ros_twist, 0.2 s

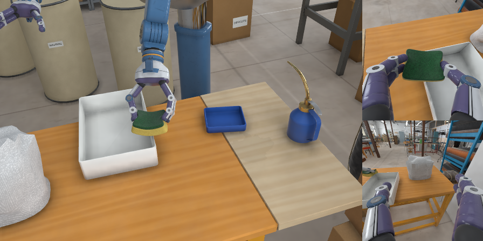R 629 -233 1125, 84 51 -18, 53 -84 9, 126, tips 0 -75 146, 12 74 147, -12 74 147. L 686 277 985, 69 32 -64, 42 -91 0, 67, tips 0 44 146, 12 -38 147, -12 -42 147. Camera 1258 711 1537, -67 -40 -63, -48 88 -5

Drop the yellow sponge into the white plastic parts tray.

right_twist: {linear: {x: 0.000, y: 0.000, z: 0.000}, angular: {x: 0.00, y: 0.00, z: 0.00}}
right_gripper: {position: 0.126}
right_thumb: {thumb_x: 0.000, thumb_y: 0.000, thumb_z: 0.000}
right_index: {index_x: 0.000, index_y: 0.000, index_z: 0.000}
right_middle: {middle_x: 0.000, middle_y: 0.000, middle_z: 0.000}
left_twist: {linear: {x: 0.058, y: -0.092, z: 0.004}, angular: {x: 0.01, y: -0.02, z: -0.12}}
left_gripper: {position: 0.052}
left_thumb: {thumb_x: 0.000, thumb_y: 0.000, thumb_z: 0.000}
left_index: {index_x: 0.000, index_y: 0.000, index_z: 0.000}
left_middle: {middle_x: 0.000, middle_y: 0.000, middle_z: 0.000}
